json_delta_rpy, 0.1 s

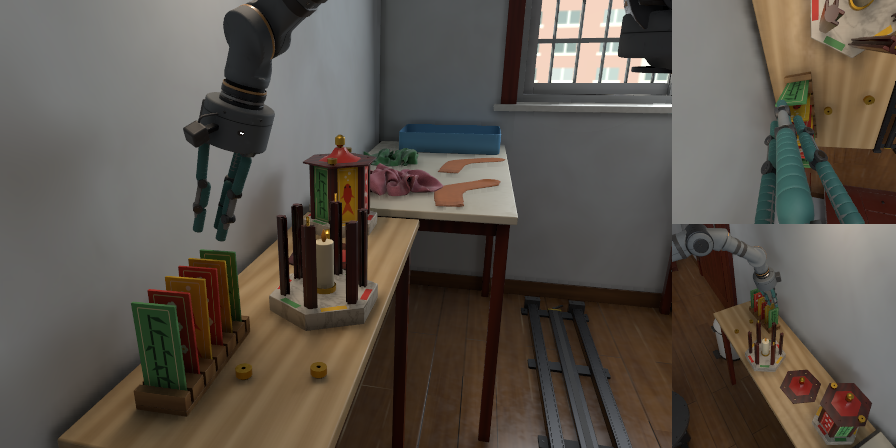R 794 -86 959, 31 1 -95, -80 -54 -26, 29. Base. Camera 397 611 1214, 26 -91 -31, -96 -27 -1

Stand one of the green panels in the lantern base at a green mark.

{"arm": {"position": {"x": 0.1, "y": 0.3, "z": -4.9}}}
